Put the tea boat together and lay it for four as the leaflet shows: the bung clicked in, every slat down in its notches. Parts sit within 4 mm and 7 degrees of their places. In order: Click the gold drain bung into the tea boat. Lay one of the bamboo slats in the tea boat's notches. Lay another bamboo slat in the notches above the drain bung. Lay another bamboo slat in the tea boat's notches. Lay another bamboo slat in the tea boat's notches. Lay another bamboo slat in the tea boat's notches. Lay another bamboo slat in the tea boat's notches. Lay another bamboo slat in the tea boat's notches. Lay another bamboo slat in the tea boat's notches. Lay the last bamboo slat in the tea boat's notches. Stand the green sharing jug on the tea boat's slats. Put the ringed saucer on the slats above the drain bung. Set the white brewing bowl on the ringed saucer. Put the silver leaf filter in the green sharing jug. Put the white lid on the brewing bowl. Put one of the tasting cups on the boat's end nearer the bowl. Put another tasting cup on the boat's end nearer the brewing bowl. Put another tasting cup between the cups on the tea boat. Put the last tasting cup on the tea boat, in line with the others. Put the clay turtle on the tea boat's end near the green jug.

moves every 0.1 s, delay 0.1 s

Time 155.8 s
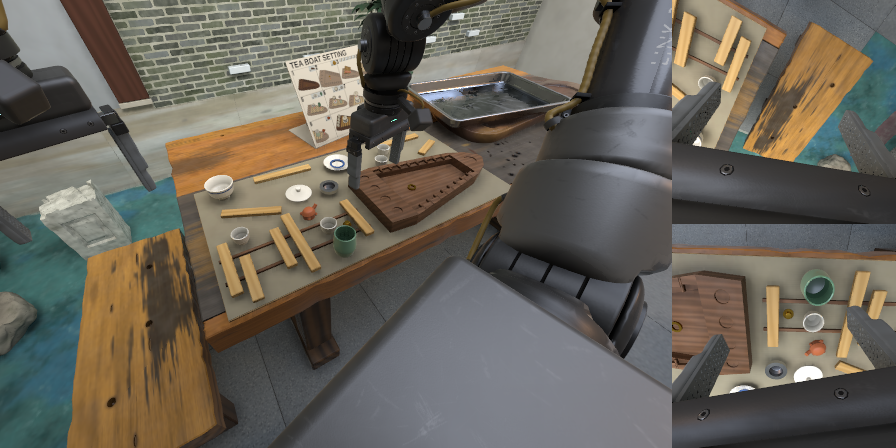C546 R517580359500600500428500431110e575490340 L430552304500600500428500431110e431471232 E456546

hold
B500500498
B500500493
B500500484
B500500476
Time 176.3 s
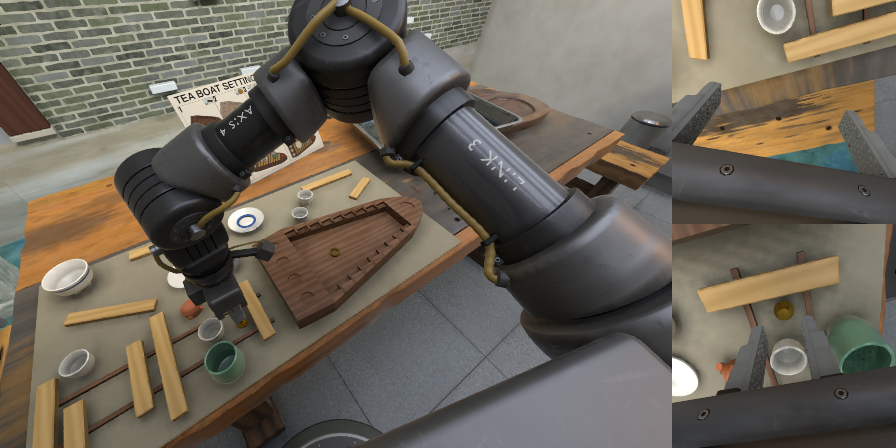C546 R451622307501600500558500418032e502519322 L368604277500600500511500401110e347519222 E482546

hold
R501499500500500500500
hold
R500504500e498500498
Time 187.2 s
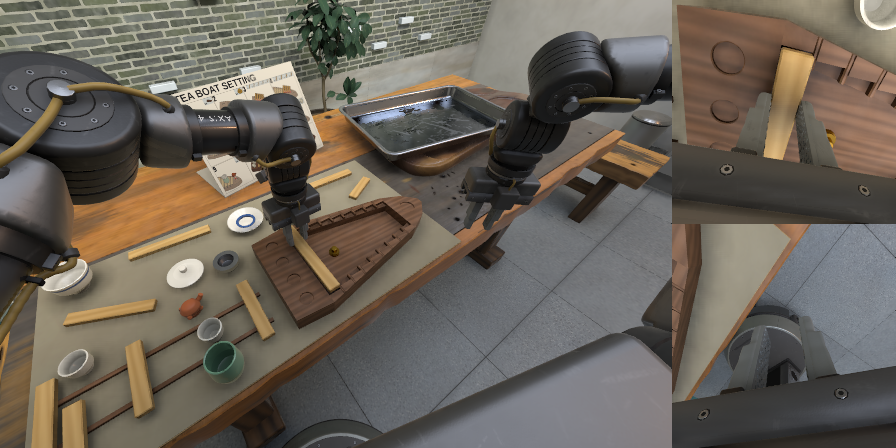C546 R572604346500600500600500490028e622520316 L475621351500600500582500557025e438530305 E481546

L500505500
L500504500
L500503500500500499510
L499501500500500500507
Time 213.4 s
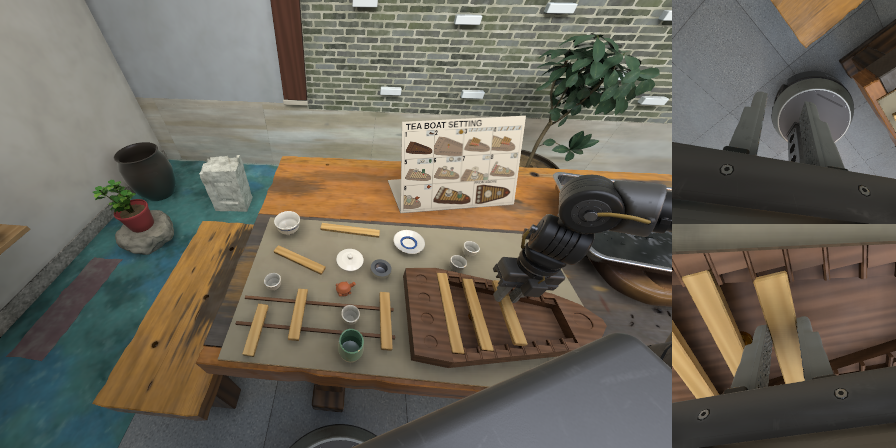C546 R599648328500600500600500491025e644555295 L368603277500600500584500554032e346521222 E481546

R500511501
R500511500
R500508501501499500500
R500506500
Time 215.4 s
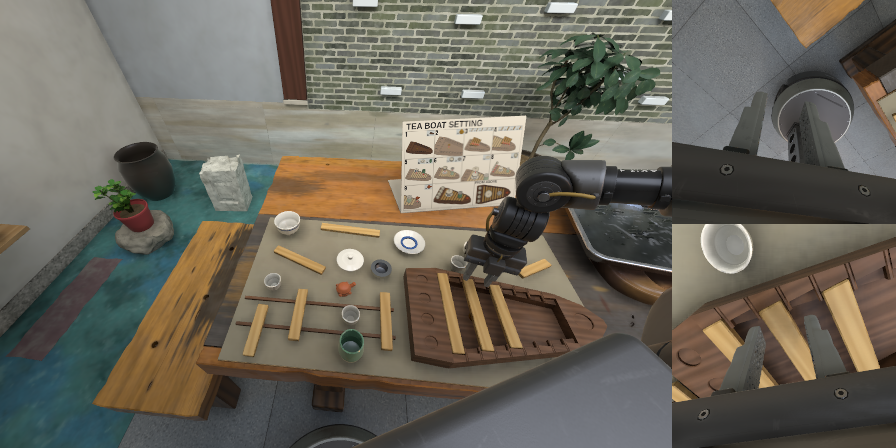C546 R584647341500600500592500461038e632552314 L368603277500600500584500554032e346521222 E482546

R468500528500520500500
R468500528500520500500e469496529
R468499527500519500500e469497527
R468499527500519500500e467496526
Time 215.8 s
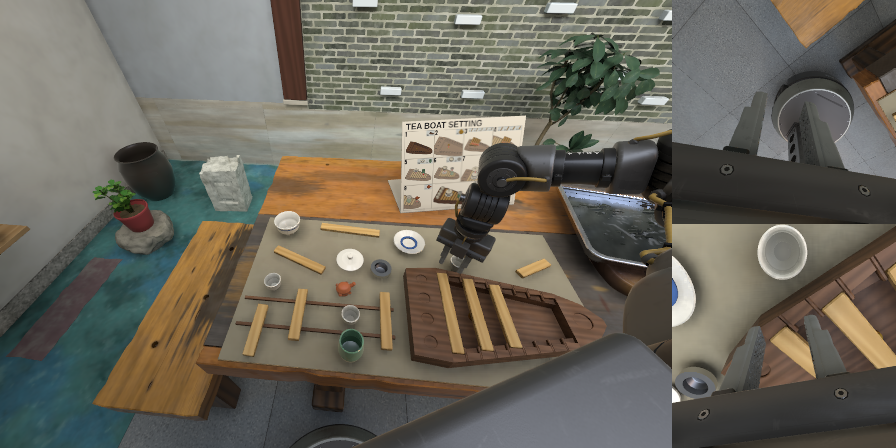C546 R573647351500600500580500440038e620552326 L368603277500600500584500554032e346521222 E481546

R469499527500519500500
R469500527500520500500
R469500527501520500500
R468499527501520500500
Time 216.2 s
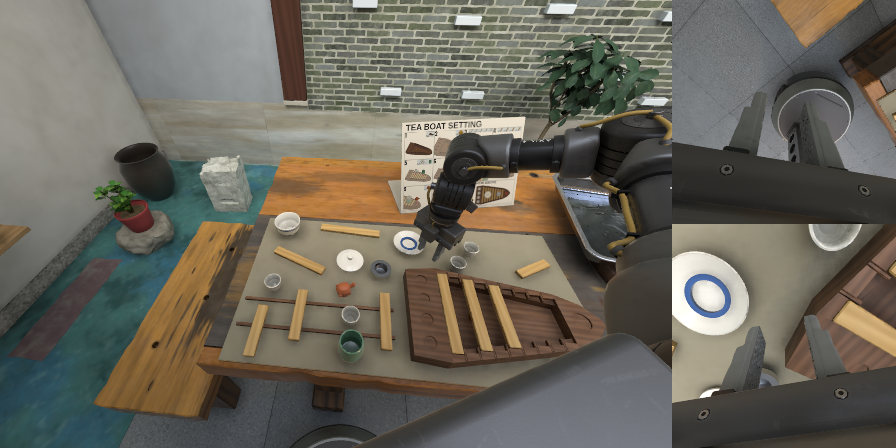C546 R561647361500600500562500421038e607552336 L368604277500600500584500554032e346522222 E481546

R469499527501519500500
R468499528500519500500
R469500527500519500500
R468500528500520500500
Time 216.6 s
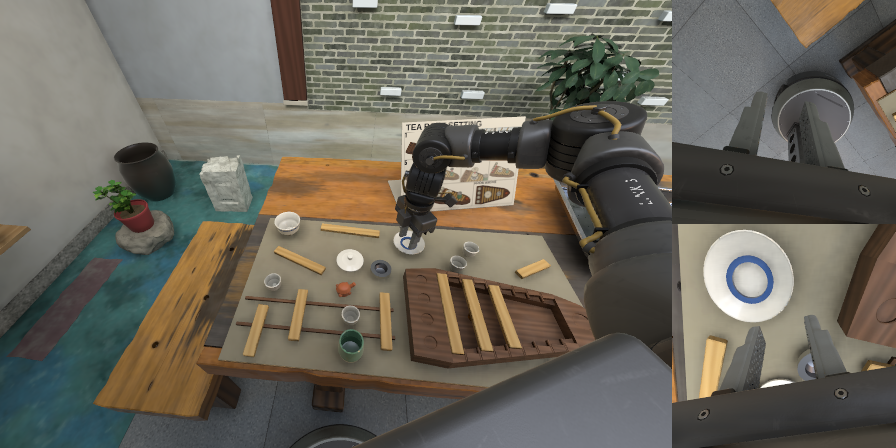C546 R547647373500600500535500406038e593553343 L368604277500600500584500554032e346521222 E481546

R469500527501520500500
R468499527501520500500
R468500527501519500500
R469502527500519500500
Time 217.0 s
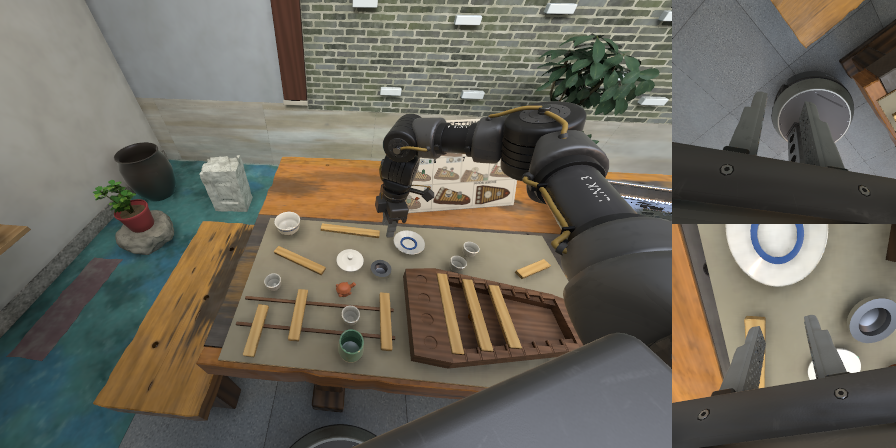C546 R534647384500600500509500400038e577555347 L368604277500600500584500554032e346521222 E482546

R473507523500517500500
R480515517501512500500
R489516510501507500500
R497510504
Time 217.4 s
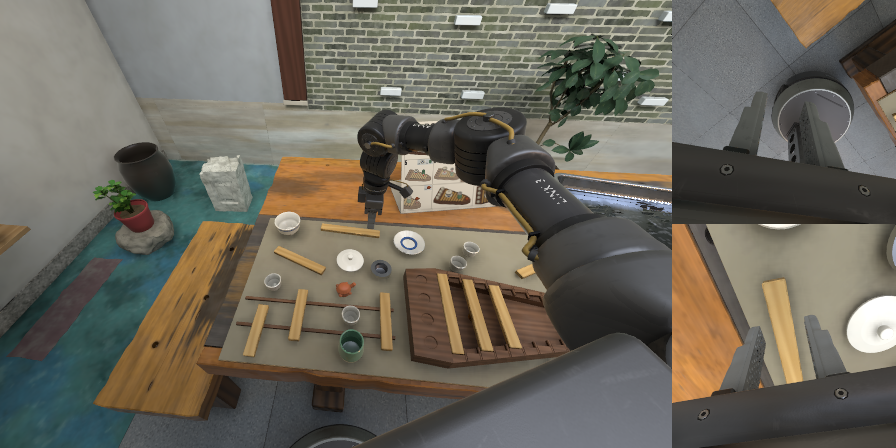C546 R524650393500600500486500401038e559560349 L368604277500600500584500554032e346521222 E481546

hold
R501500500
hold
R499501500
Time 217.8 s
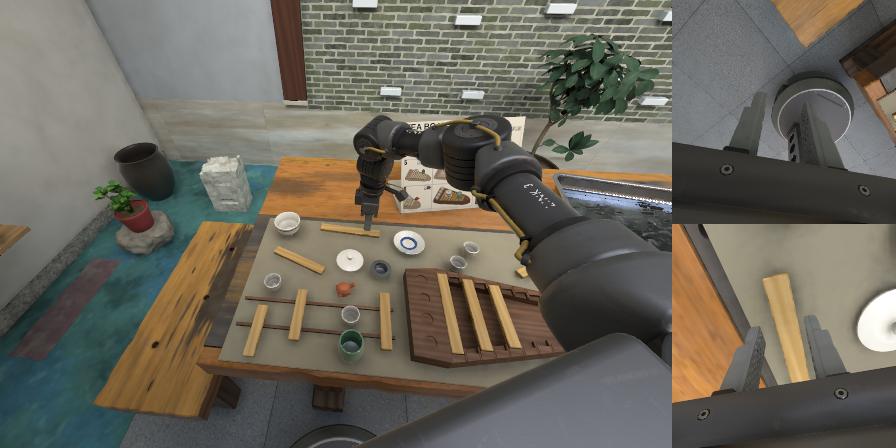C546 R523652394500600500484500401038e557562349 L368604277500600500584500554032e346521222 E481546

R496508501
R493516501
R494521501
R497521500500501500500
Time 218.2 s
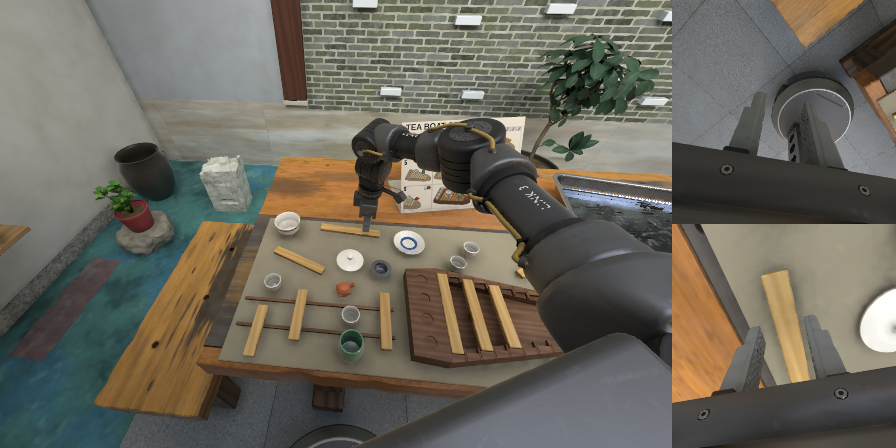C546 R521655394500600500484500401038e554564348 L368604277500600500584500554032e346521222 E481546

R500516500
R500509500
R501503500
R500501500
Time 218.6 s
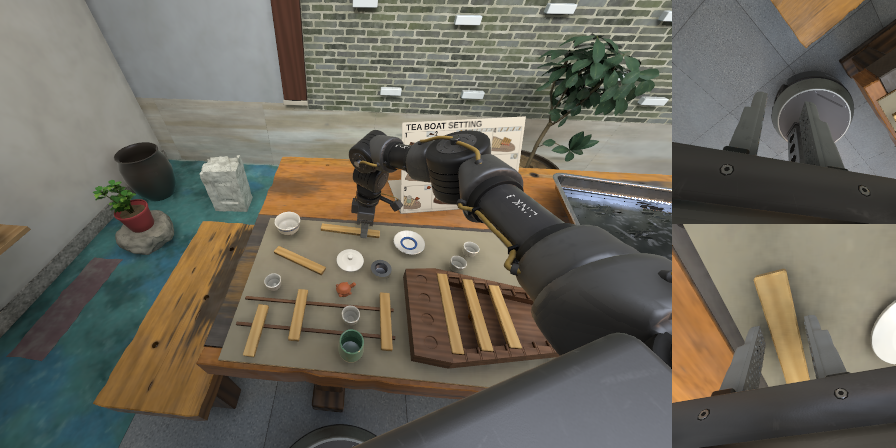C546 R521661394500600500483500401038e552568347 L368604277500600500584500554032e346521222 E482546

hold
R500501500500500500478
R500500500
hold
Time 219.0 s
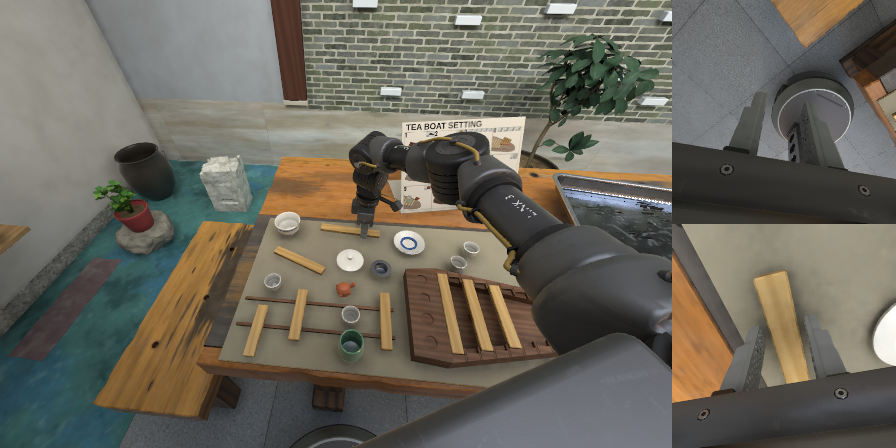C546 R521662394500600500483500401038e551568347 L368604277500600500584500554032e346521222 E482546

hold
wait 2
R500499500
R500493500
R502486498500498500500
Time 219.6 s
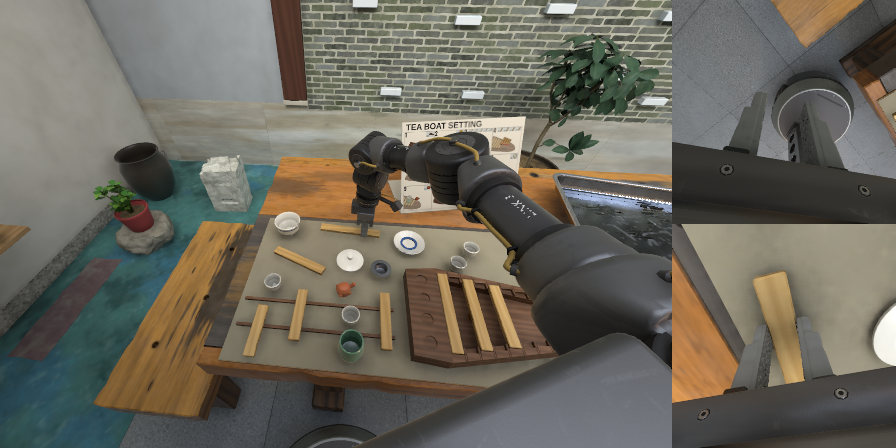C546 R521662394500600500483500401025e551568347 L368604277500600500584500554032e346521222 E481546

R509479490500492500500e528478503
R517477481500485500500
R523480474500481500500
R525484473499479501500
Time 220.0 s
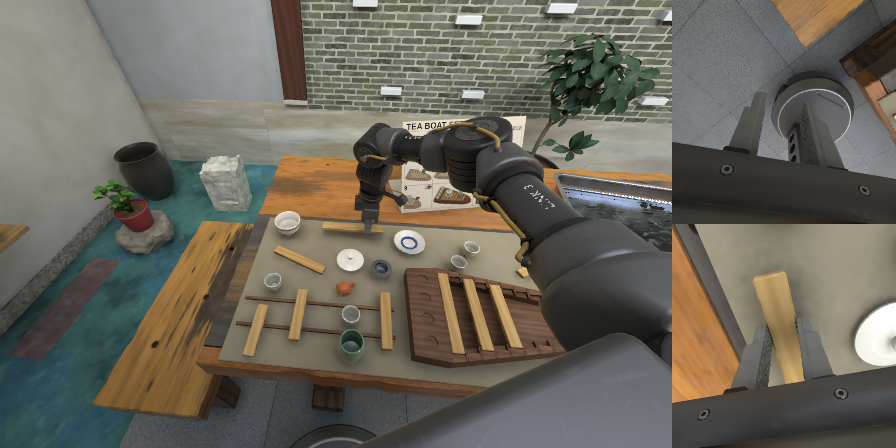C546 R524654391501600501493501400025e561561348 L368603277500600500584500554032e346521222 E482546

R525489473499479500500
R524491473499479500500
R524492473500479500500
R525493473499479500500
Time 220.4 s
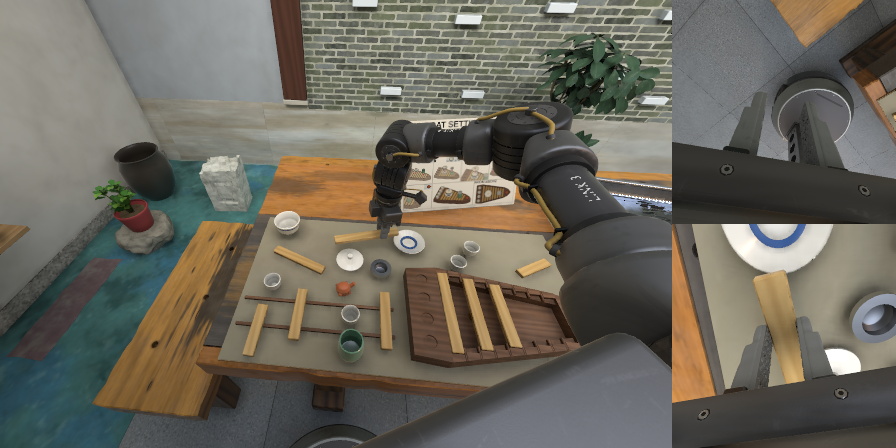C546 R533649381500600501521500402025e577555347 L368603277500600500584500554032e346521222 E481546

R525494473499479500500
R525495473499479500500
R524496473500479500500
R524495474500479500500
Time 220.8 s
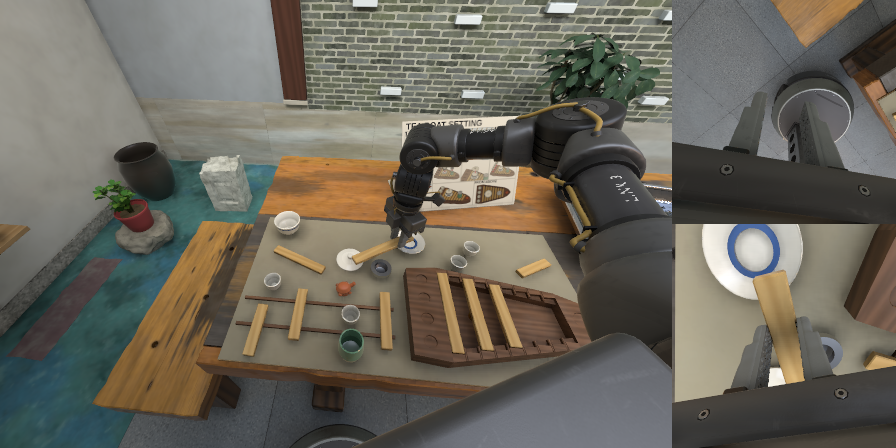C546 R543647370500600500548500412025e591552343 L368603277500600500584500554032e346521222 E481546

R524496473500479500500e530491487
R525497473499480500500e527493486
R524498473499479500500
R524498474500479500500
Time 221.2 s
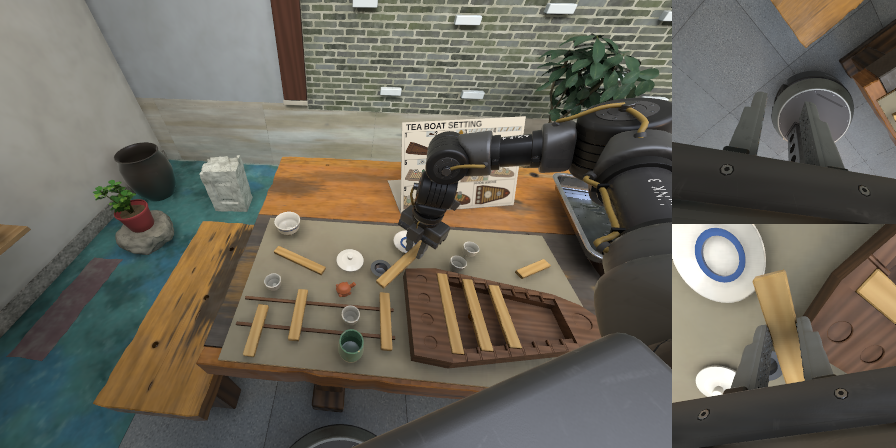C546 R552646360500600500571500429025e602550338 L368604277500600500584500554032e346521222 E481546

R524497474500479500500
R525499473500479500500
R525500473499479500500
R524500473499479500500
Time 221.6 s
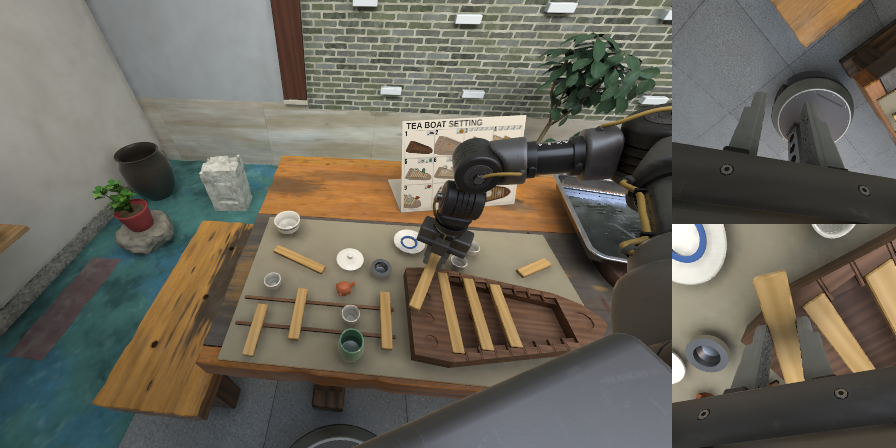C546 R562644350500600501588500452025e613549331 L368603277500600500584500554032e346521222 E481546

R524500474500480500500
R524502474500480500500
R520506477500483500500
R515510483500487500500
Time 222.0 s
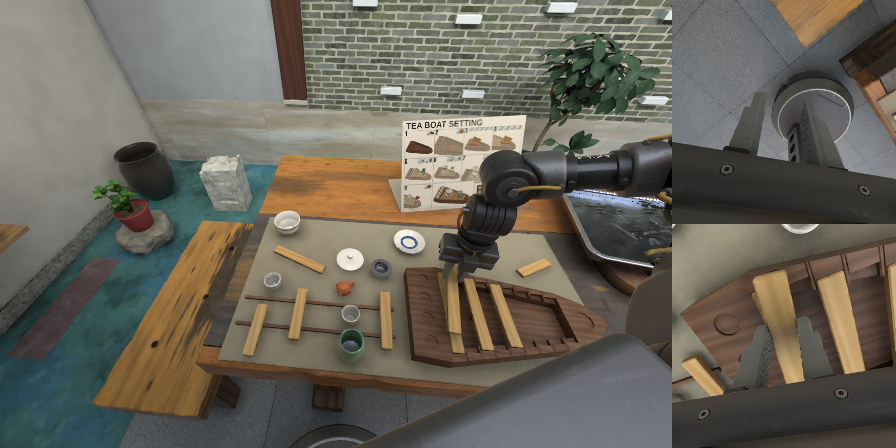C546 R570644340500600500597500476025e624551322 L368603277500600500584500554032e346521222 E481546

R508508491500493500500
hold
R500500500
hold
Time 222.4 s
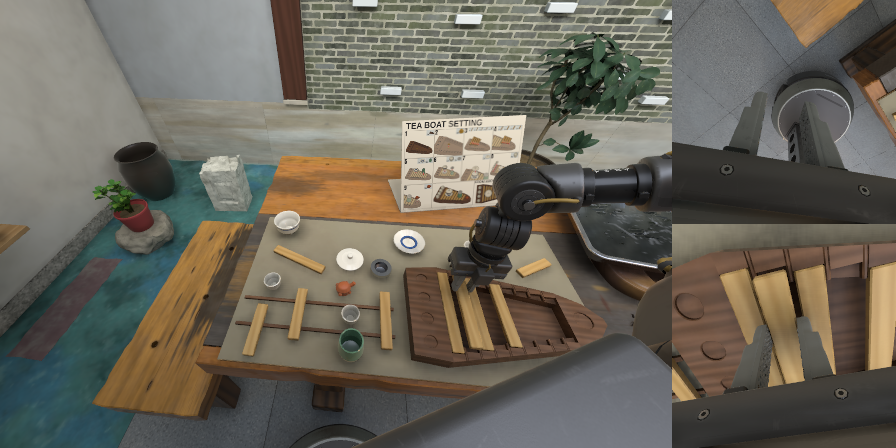C546 R575647335500600500600500491025e628552318 L368603277500600500584500554032e346521222 E481546

hold
R500506500e497499503
R500512500
R500512500
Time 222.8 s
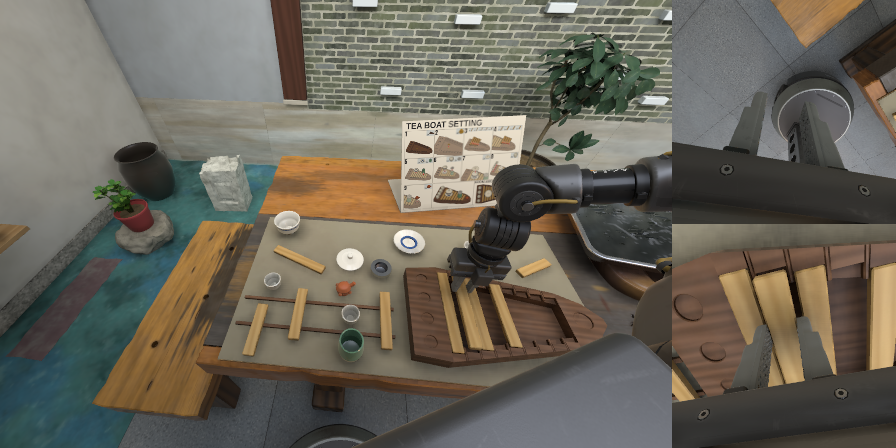C546 R575649335500600500600500491025e628553319 L368603277500600500584500554032e346521222 E481546

R500507499
R500503500500500500500
R500502500500499500510
R500501500500500500507
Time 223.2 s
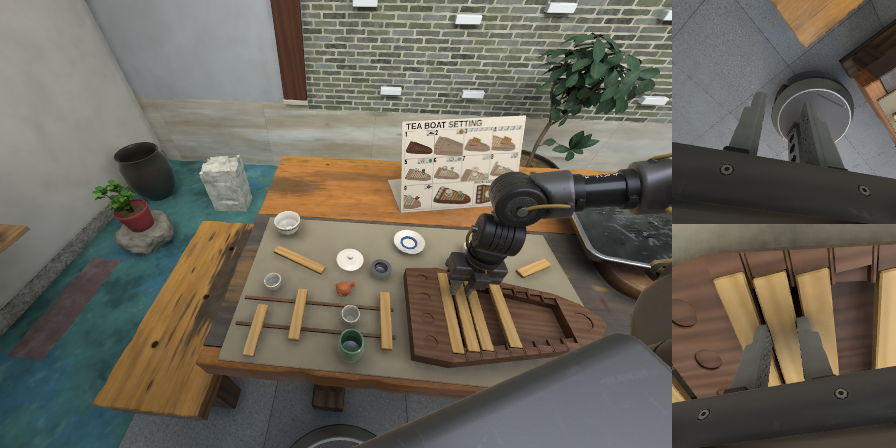C546 R575652335500600500600500491025e627554320 L368603277500600500584500554032e346521222 E481546

R500500500500500500500
hold
R500499500
R500492500
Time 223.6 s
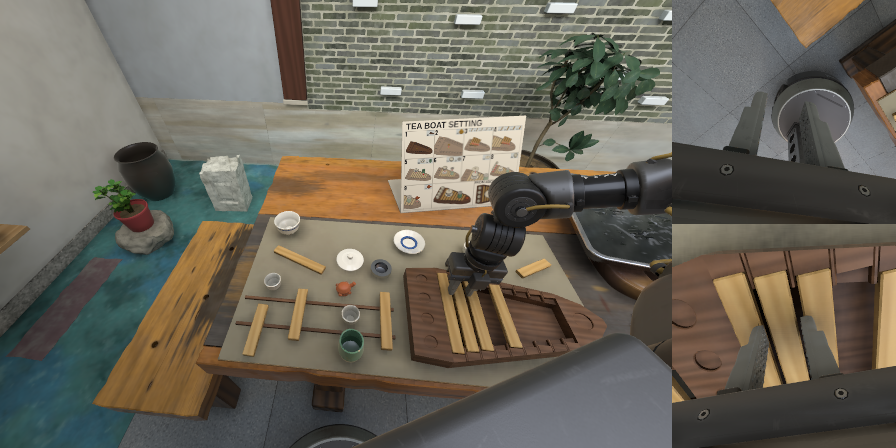C546 R575652335500600500600500491032e627554320 L368603277500600500584500554032e346521222 E481546

R497485501500499500506
R480485506500494500500
R460489512500488500500
R446494518500484500500
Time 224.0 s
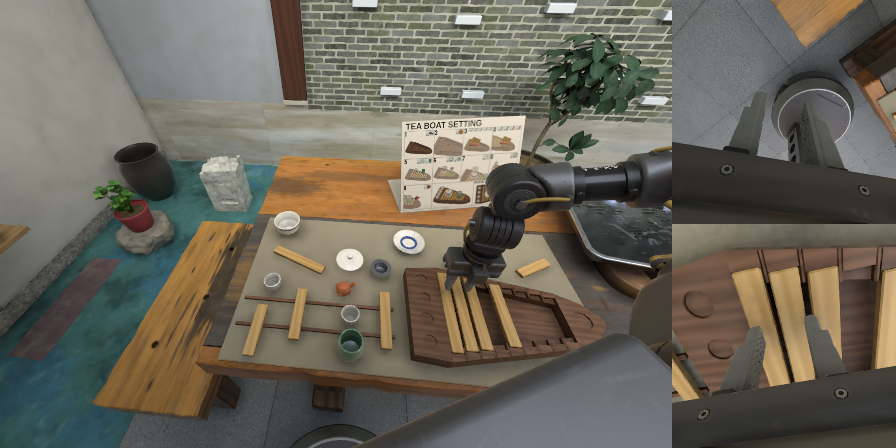C546 R571648336500600500600500496038e625552321 L368603277500600500584500554032e346521222 E481546

R442498519500484499500e446495541
R443500519500484499500e443496537
R444499518500483500500e444495531
R443498518500483501500e444495526
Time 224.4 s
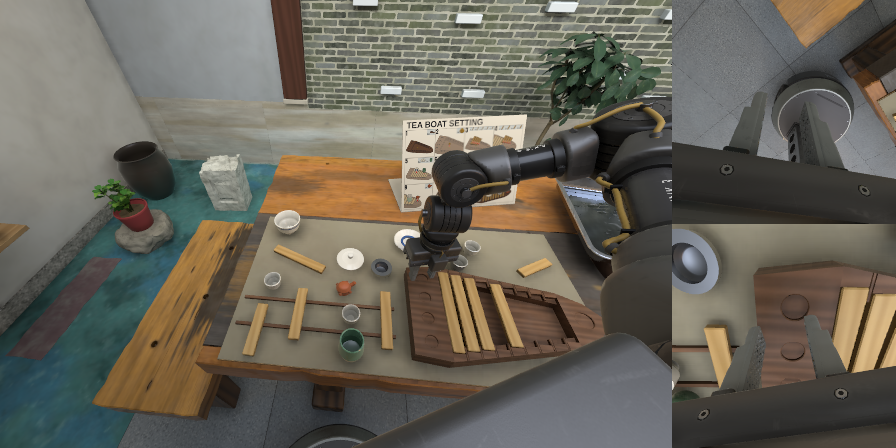C546 R549646343501600500598499518038e605550336 L368603277500600500584500554032e346521221 E482546

R443500518500483500500
R443499519500483500500
R444500518500484500500
R443499519500484501500
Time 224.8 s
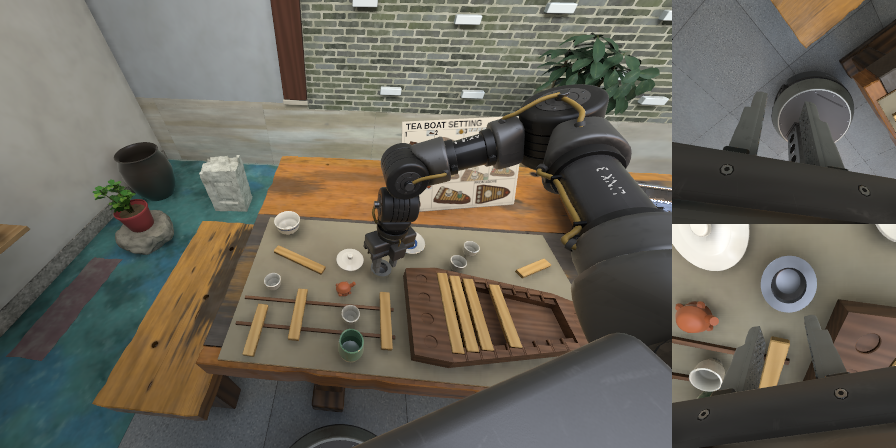C546 R527646350501600500591500540038e583549346 L368603277500600500584500554032e346521222 E481546

R444499519501484501500
R443499519501483501500
R444499518500483500500
R443500518500483500500
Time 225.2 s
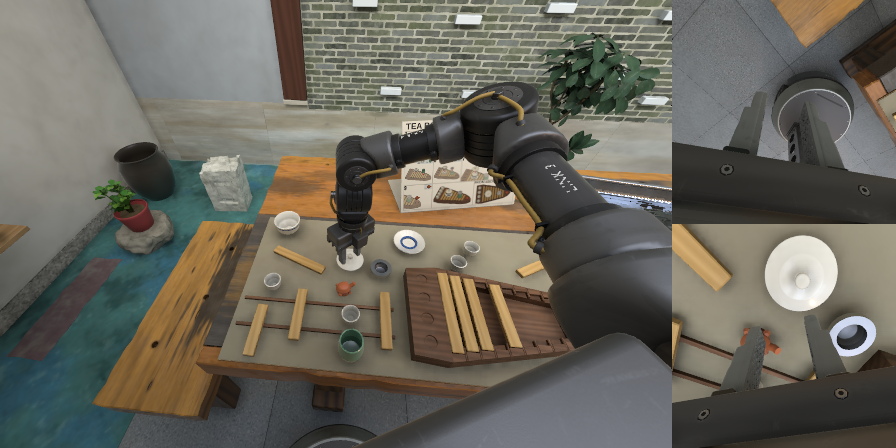C546 R504646358500600500580500560038e561550349 L368603277500600500584500554032e346521222 E481546

R444500518501484500500
R443500518501483500500
R444499519501483500500
R444501519500484500500
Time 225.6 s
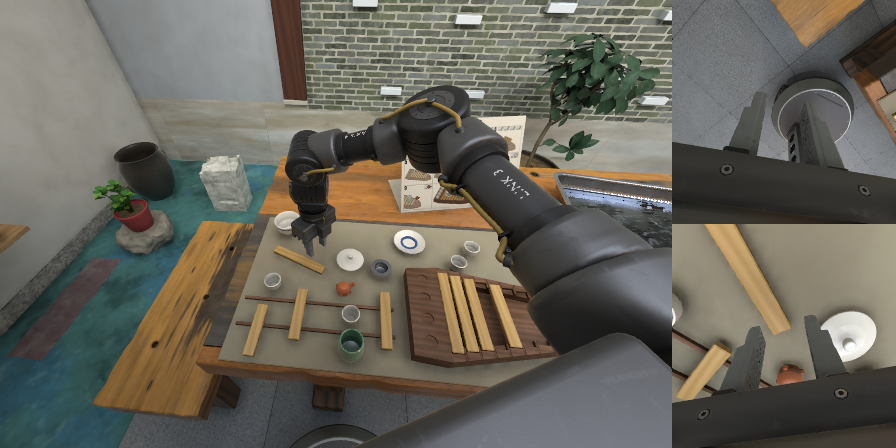C546 R482646365501600500564500577038e536550346 L368603277500600500584500554032e346521222 E481546

R447505518500485501500
R457512514501488501500
R473516510501492501500
R488513505501496500500
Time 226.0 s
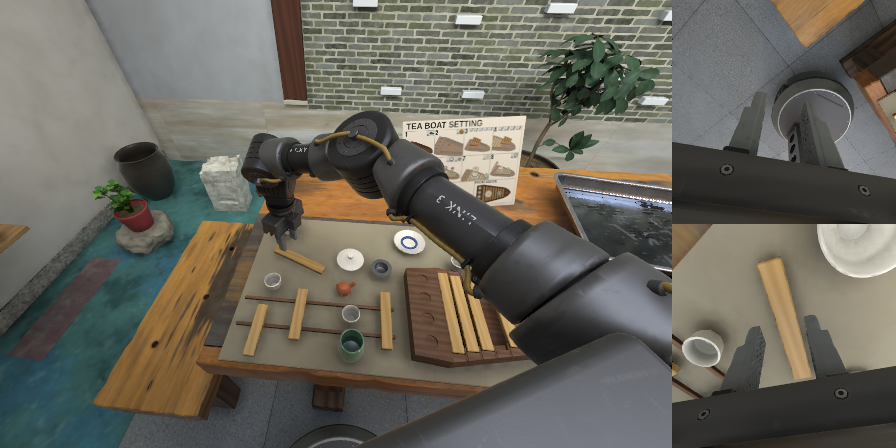C546 R463649371500600499549500587038e511555336 L368603277500600500584500554032e347521222 E481546

R497506503
hold
hold
hold
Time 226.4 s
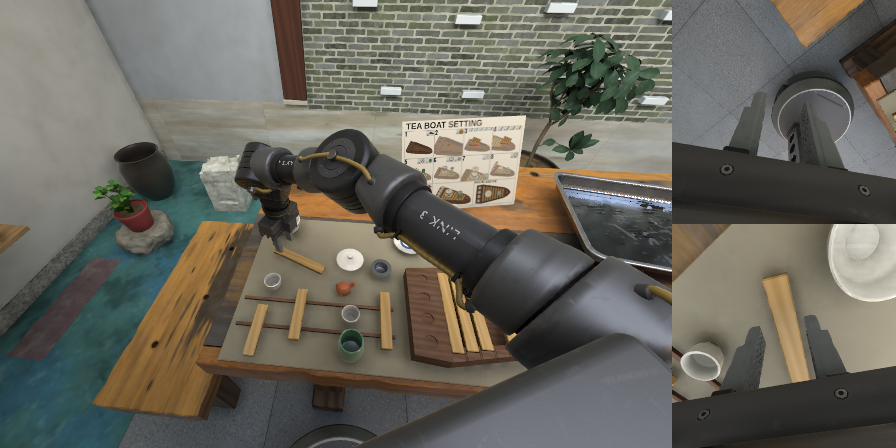C546 R461651372500600500547500588038e504560332 L368603277500600500584500554032e346521222 E481546

R504508498
R508516496
R507522496
R503522499
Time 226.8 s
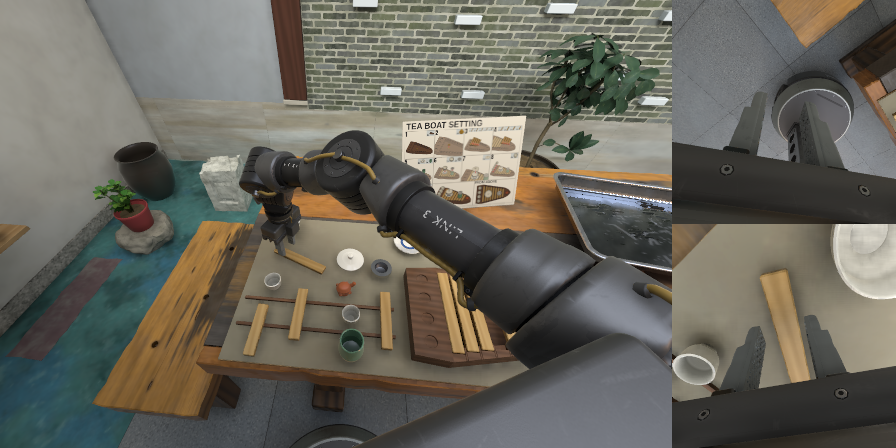C546 R463655371500600500547500588038e506561333 L368603277500600500584500554032e346521222 E482546

R500516500
R500509500
R500503500
hold
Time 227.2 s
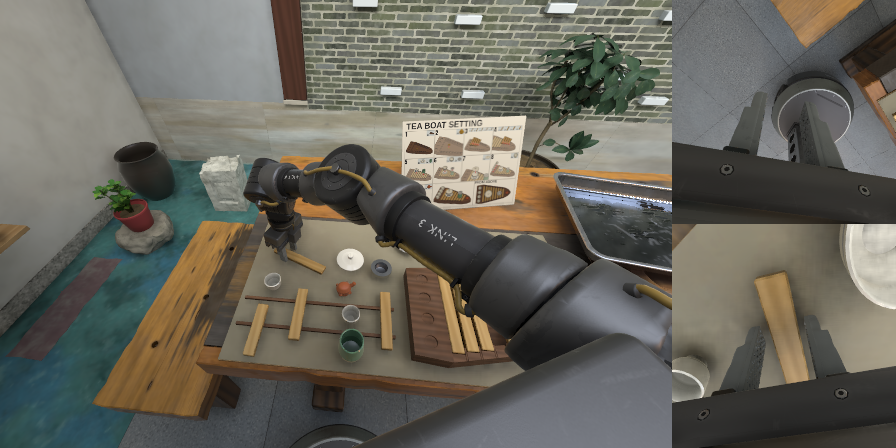C546 R463661371500600500547500588038e506566332 L368603277500600500584500554032e346521222 E482546

R501501500
R500500500500500500478
R500500500
hold
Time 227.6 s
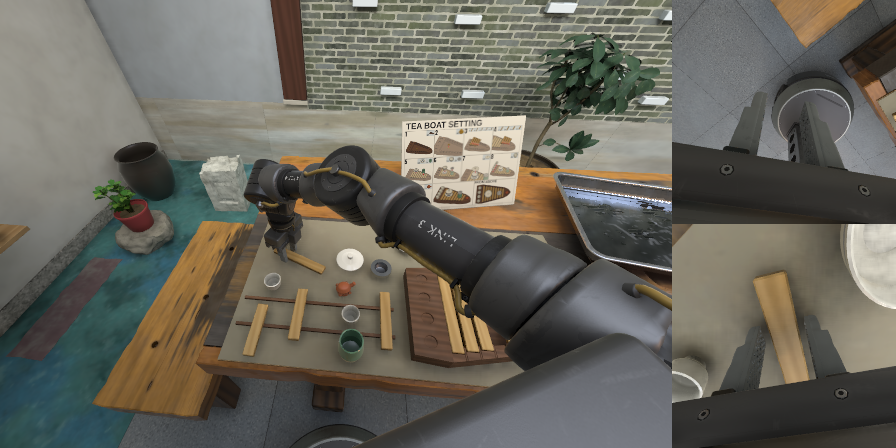C546 R463661371500600500547500588037e505566332 L368603277500600500584500554032e346521222 E481546

hold
hold
hold
R500499500
R500493500
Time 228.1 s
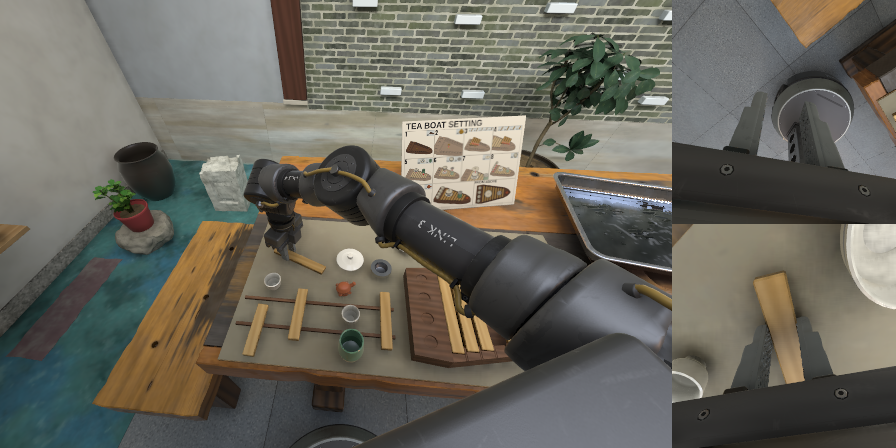C546 R463661371500600500547500588025e505566332 L368603277500600500584500554032e346521222 E481546

R503485499500501500500
R519477494500505500500
R536471489500509500500
R550472485500512500500
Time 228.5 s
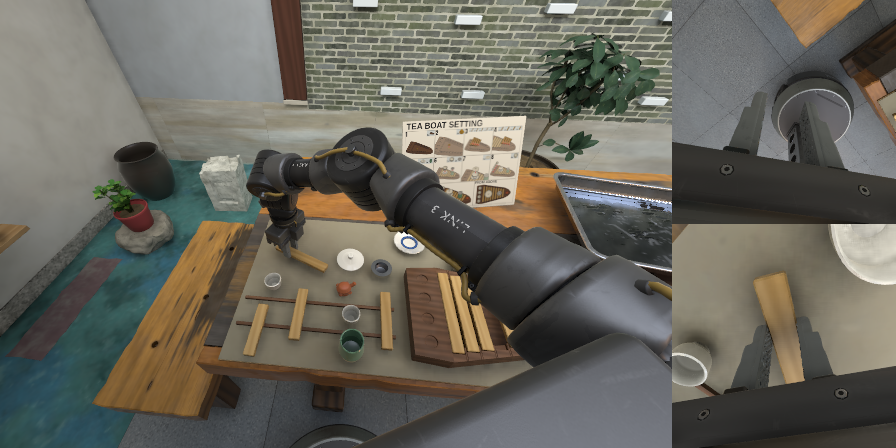C546 R465657370501600500549499587025e511561336 L368603277500600500584500554032e347521222 E481546

R556478482499514500500
R558488481499515500500
R558493481499515500500
R559496480499516500500
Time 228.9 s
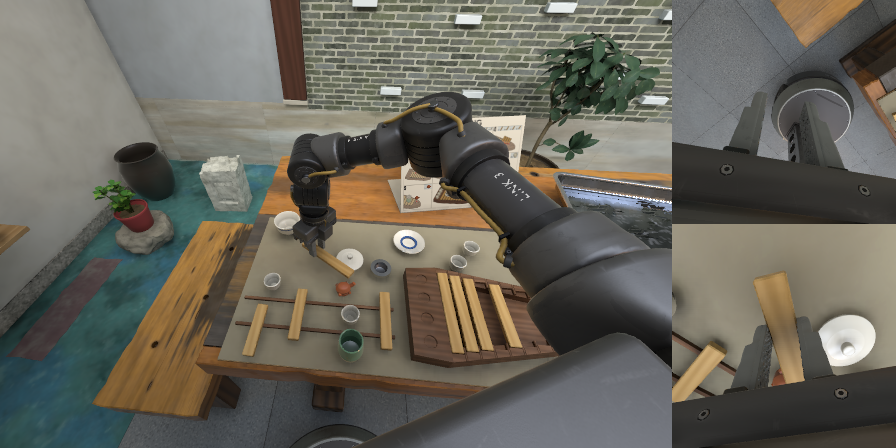C546 R488648363500600501566499575025e538553347 L368603277500600500584500554032e346521222 E481546

R559497480499516500500e562496504
R560497481499516500500e559495499
R560497481499515499500
R560497481499515499500
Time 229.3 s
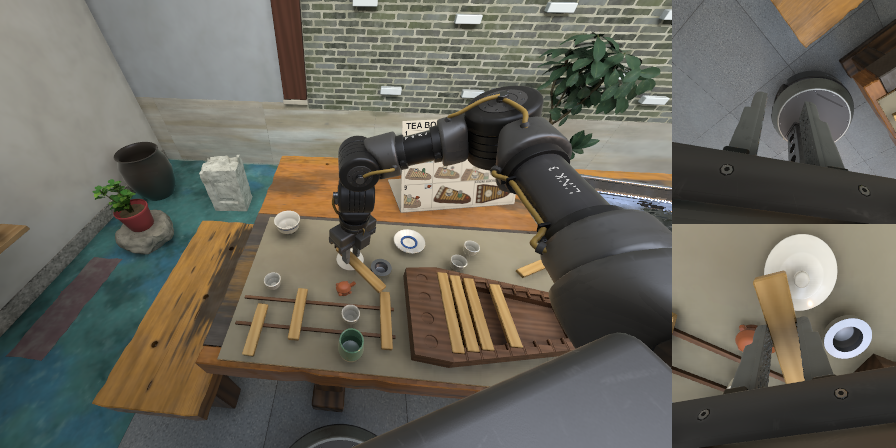C546 R511646356499600501580500560025e562551349 L368603277500600500584500554032e346521222 E481546

R559498480499515499500
R559498481499516500500
R559498480499516500500
R559499481500515500500
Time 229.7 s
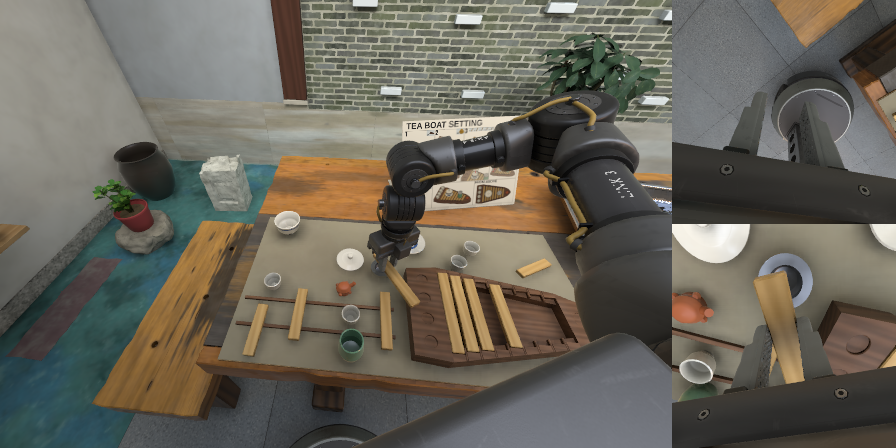C546 R531645349500600500590500544025e586551345 L368603277500600500584500554032e346521222 E481546

R559499481500515500500
R558499481500515500500e555499468
R558499481499515499500e554498465
R558500481499515499500e551500461
